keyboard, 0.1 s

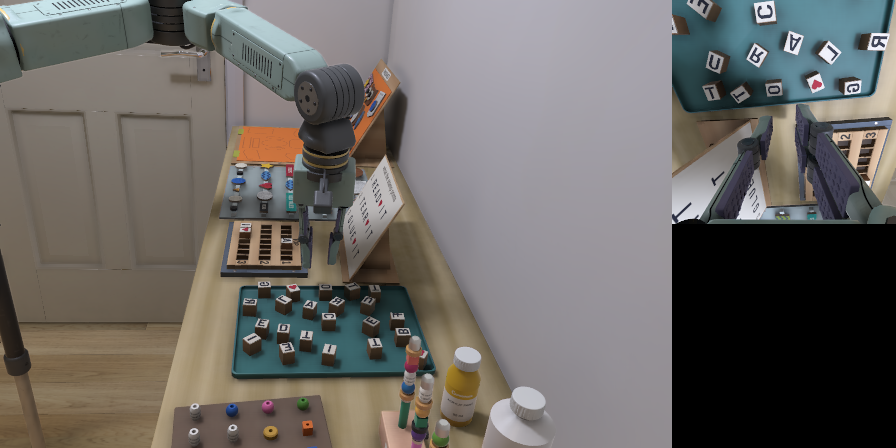R 3 424 763, 0 99 10, -100 0 1, 24. Base. Camera 493, 3 44 90, 100 -6 0

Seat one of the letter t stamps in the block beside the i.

> d12 f1 s6 i1 e11
